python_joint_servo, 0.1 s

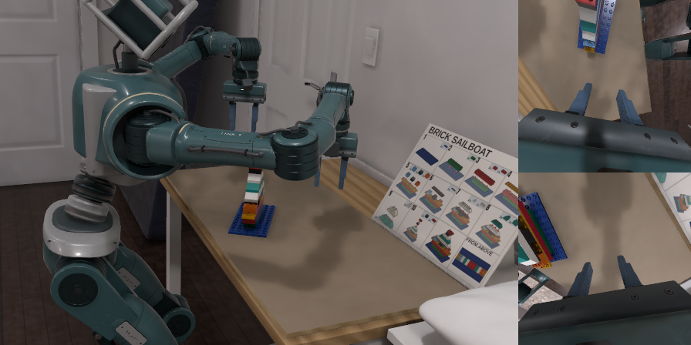R joints 94 40 -82 97 -86 100 -8, 476 -173 165, 0 1 -100, 91 -41 0, 46. L joints 115 40 -90 121 -65 93 -32, 336 119 224, 0 0 -100, -91 40 0, 46. Torso joints 324. Base. Camera -66 -1416 650, 27 91 -33, 96 -27 5
right.servo_j([1.635, 0.701, -1.426, 1.693, -1.496, 1.737, -0.148])
right.gripper.move(0.046)
left.servo_j([2.009, 0.696, -1.575, 2.119, -1.142, 1.631, -0.552])
left.gripper.move(0.046)
torso.move(0.324)
base.move(0.000, 0.000, 0.000)

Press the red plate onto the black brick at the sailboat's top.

finish()
